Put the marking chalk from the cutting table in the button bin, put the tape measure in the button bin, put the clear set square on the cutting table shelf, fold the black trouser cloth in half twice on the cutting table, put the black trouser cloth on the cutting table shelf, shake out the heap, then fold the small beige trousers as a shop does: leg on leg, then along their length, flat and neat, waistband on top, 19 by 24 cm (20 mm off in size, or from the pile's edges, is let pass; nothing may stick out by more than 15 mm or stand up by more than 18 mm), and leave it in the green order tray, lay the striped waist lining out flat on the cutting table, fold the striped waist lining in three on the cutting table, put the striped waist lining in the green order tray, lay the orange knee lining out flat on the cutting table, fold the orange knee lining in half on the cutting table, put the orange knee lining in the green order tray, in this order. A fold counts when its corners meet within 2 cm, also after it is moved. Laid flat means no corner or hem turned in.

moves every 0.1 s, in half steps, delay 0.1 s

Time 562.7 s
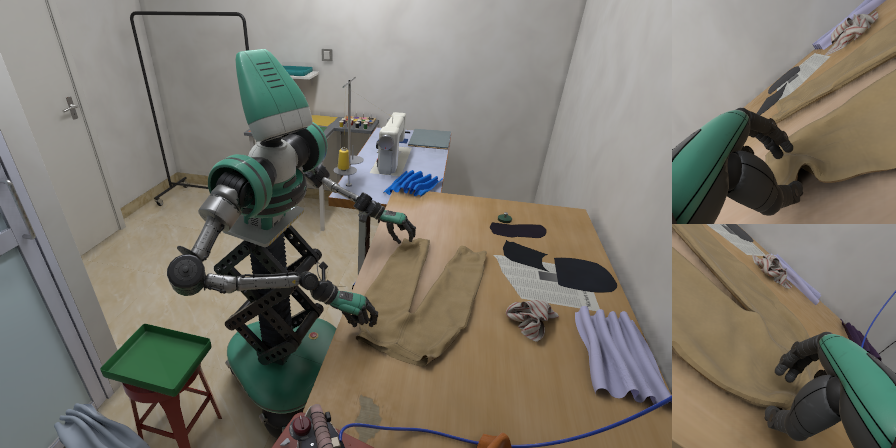C530 R516723483529596496594471485036t515521624i524573625m506573625r490540566l479539560e397669473 L566721598542590486415544529034t515478624i523429626m506428625r490460566l478461559e475689682

hold
hold
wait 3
L502498500
hold
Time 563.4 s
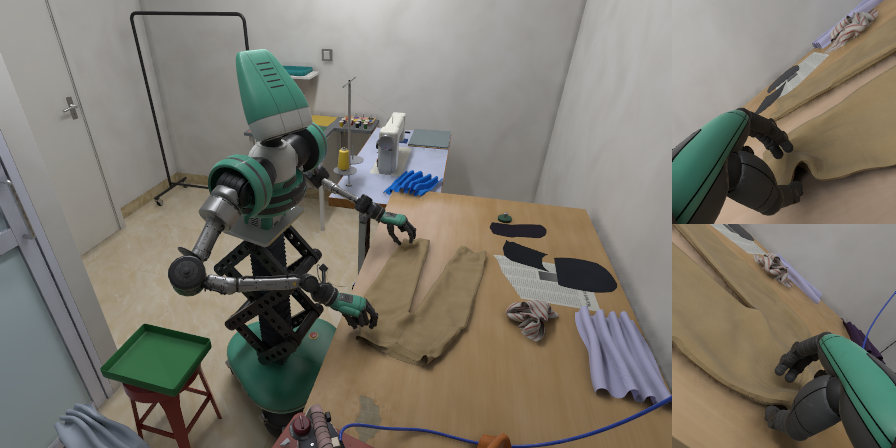C530 R516725483529596496594471485036t515521624i524573625m506573625r490540566l479539560e397670474 L566722598542590486415544529034t515478624i523429626m506428625r490460566l478461559e475689681

hold
R500502498 L500502500
R500504498 L502502498
R498506498 L502504496
R498504496
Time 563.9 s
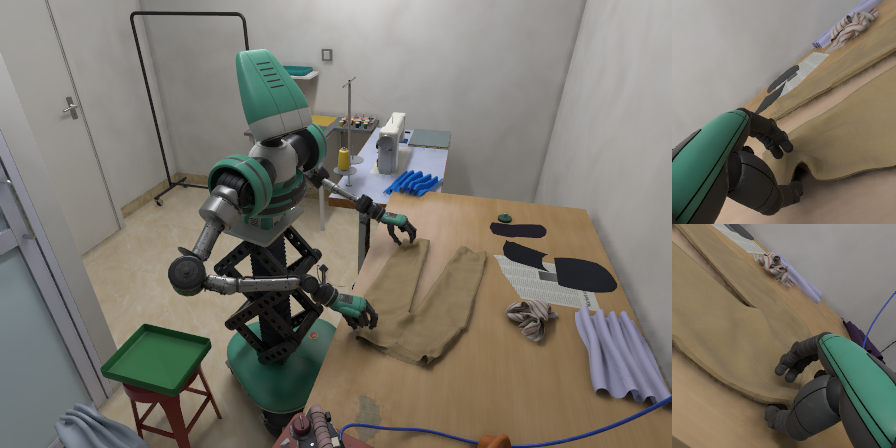C530 R516725482529596496594471485036t515521624i524573625m506573625r490540566l479539560e397670474 L566723597542590486415544529034t515478624i523429626m506428625r490460566l478461559e475689681

R500504496 L500504498
R500504498 L502504498
R500504500
L500500498
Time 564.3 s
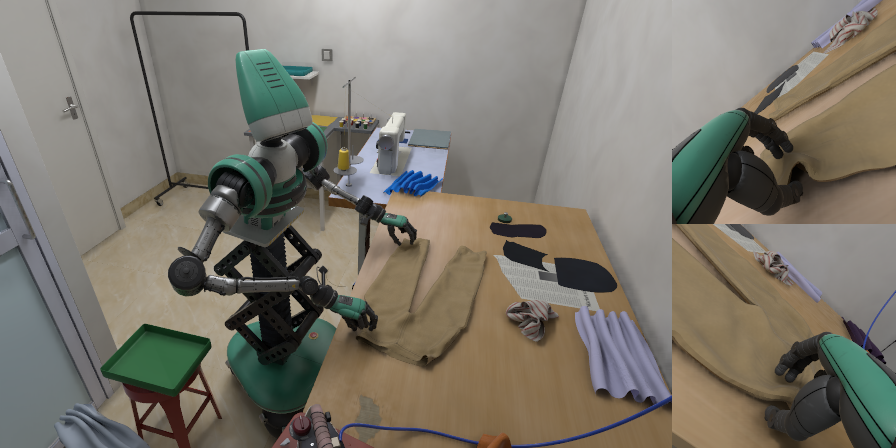C530 R516726482529596496594471485036t515521624i524573625m506573625r490540566l479539560e396670474 L566723597542590486415544529034t515478624i523429626m506428625r490460566l478461559e475690680

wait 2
Rt500502500i500497500m500497500 Lt500497500i501503500m500503500
R502502498t500505500i500495500m500495500 L502502500t500495500i501505500m500505500
R504504498i500495500m500495500 L504502500t500495500i500505500m500505500
Ri500495500m500495500 L504502500t500495500i500506500m500505500
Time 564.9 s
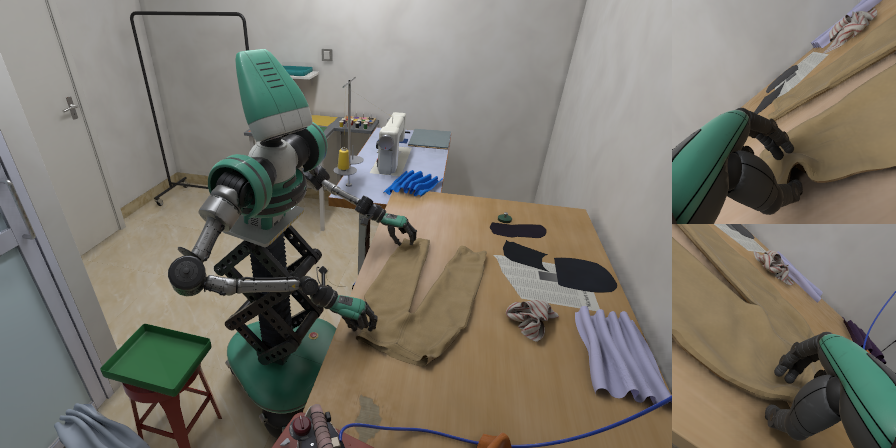C530 R516726482529596496595471485032t515523624i524570625m506570625r490540566l479539560e397670474 L567724597542590486415544529029t515475624i524431626m506431625r490460566l478461559e475690680

R504502500t500503500i500495500m500495500 Lt500496500i500506500m500505500
R504502500t500503500i500495500m500495500 L502502498t500496500i500506500m500505500
Ri500495500m500495500 L504502498t500496500i500506500m500505500
R504502500t500503500i500495500m500495500 Lt500496500i500506500m500505500
